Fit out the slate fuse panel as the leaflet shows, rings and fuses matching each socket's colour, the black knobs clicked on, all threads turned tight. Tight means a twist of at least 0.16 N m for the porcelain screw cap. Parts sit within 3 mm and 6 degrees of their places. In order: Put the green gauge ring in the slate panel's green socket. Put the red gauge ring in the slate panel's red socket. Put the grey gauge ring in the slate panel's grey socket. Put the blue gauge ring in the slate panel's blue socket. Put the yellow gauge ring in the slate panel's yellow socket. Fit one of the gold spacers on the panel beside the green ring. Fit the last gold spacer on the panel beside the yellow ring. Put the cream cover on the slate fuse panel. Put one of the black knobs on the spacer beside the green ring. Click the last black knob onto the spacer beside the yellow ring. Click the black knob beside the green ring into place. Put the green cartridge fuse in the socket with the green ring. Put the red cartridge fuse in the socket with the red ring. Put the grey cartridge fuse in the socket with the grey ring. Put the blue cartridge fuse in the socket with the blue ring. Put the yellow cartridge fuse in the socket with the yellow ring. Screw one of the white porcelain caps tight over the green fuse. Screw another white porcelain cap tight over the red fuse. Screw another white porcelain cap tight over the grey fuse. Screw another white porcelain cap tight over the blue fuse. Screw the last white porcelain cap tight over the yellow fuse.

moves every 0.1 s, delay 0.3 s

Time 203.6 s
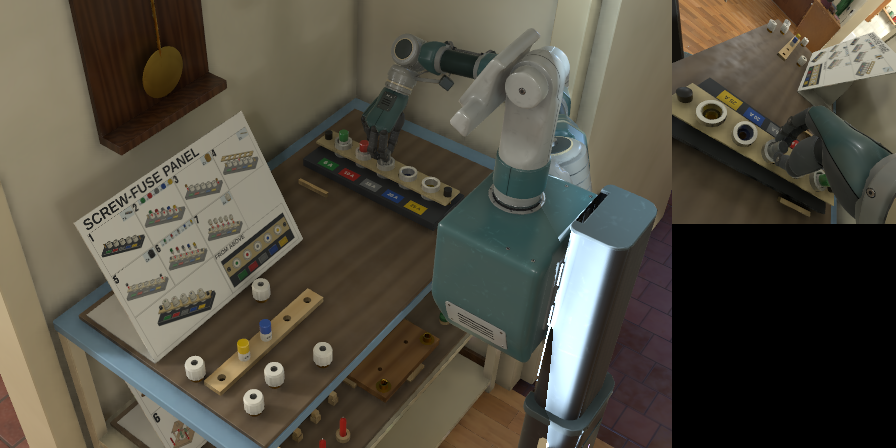C542 R531806643500600500441500420014t514533624i524561625m506562625r490543556l478542551e603742612

Rt501508498i499496499m500496498
Rt501500500i500499500m500499500
Rt500499500i500501500m500501500
Rt500499500i500502500m500502500
Rt500499500i500502500m500503500
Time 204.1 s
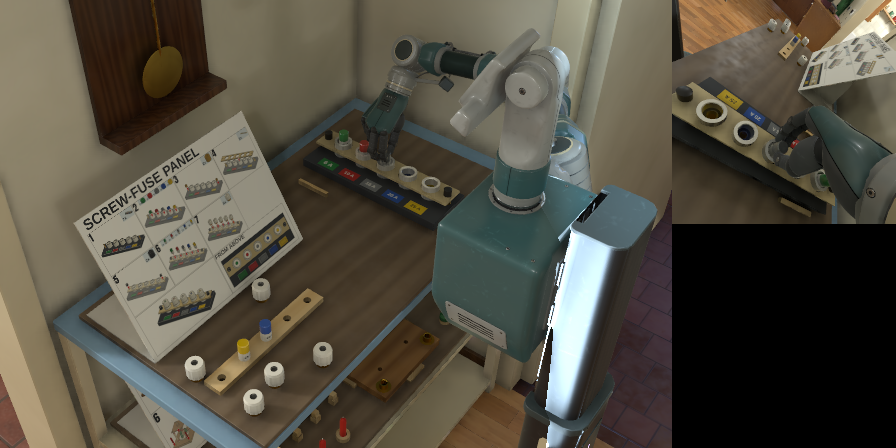C542 R531806643500600500441500420016t515531624i524562625m506562625r490543556l478542551e603742612

Rt500498500i500503500m500503500
Rt500495500i500505500m500505500r500499502l500499503
Rr500498506
Rr500499505l501498506
Rl500499503
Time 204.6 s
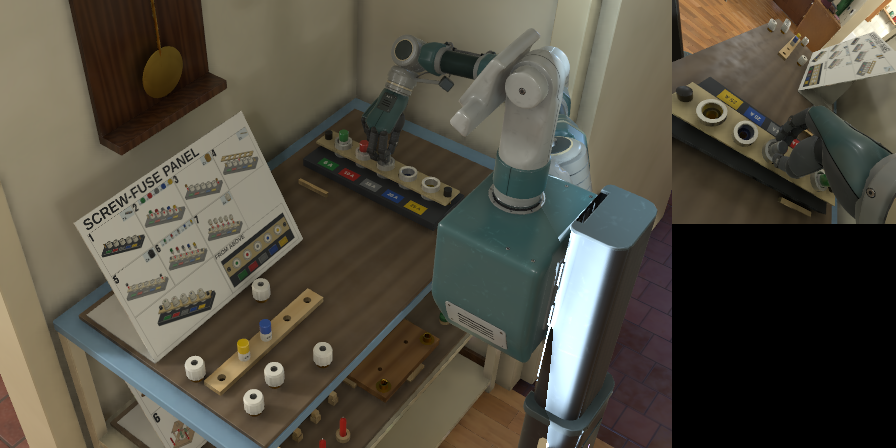C542 R531806643500600500441500420023t515528624i524566625m506566625r490543557l478542551e603742612

Rt500499500m501500500r500500502
Rr500500502l500500502
Rr500500502
Rr500500502
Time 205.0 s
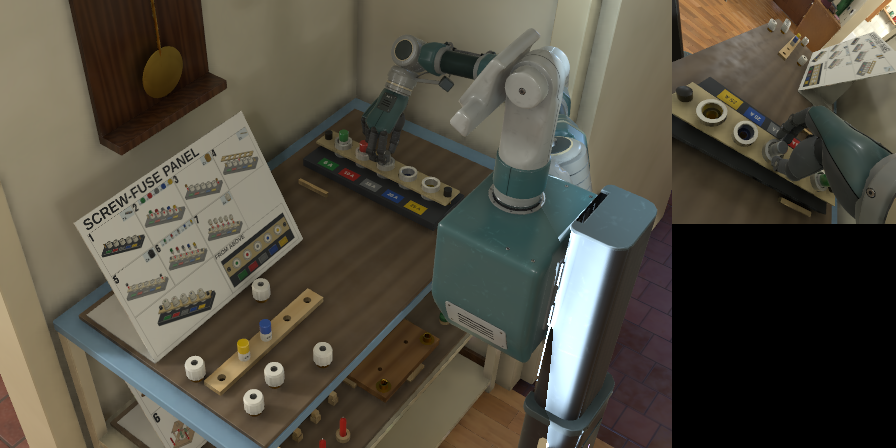C542 R531806643500600500441500420029t515525624i524569625m507569625r490541564l478540558e603742612

Rl500500502
R500498498r500499501
R500490498r500499501l501500501
R499480496r500499501
R493475485500503500500l501499500
R487476472500506500500t500499500i500501500m500501500
R480483458500509500500e517491498
